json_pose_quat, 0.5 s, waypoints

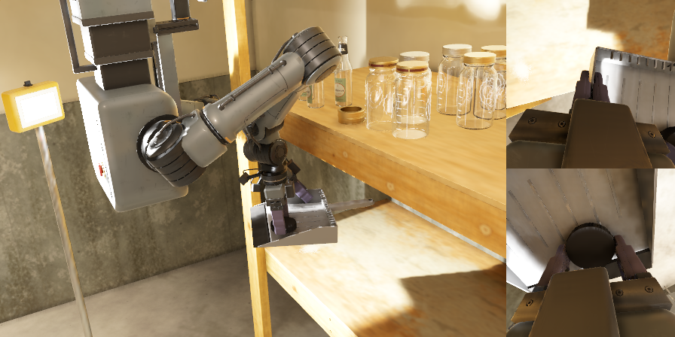R 336 -104 328, 7 -5 -100, -57 -82 0, 70. L 478 6 326, 57 -28 -77, -39 -92 4, 7. Base. Camera -239 -1264 1004, 37 85 -37, 90 -43 -8
{"right": {"position": [0.336, -0.104, 0.328], "rotation": [0.014, 0.954, -0.298, 0.040], "gripper": 0.070}, "left": {"position": [0.478, 0.006, 0.326], "rotation": [0.084, 0.923, -0.183, 0.327], "gripper": 0.007}, "base": [0.000, 0.000, 0.000]}

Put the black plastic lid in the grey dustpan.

{"right": {"position": [0.336, -0.103, 0.324], "rotation": [0.014, 0.953, -0.301, 0.040], "gripper": 0.094}, "left": {"position": [0.478, 0.006, 0.327], "rotation": [0.088, 0.924, -0.181, 0.326], "gripper": 0.000}}
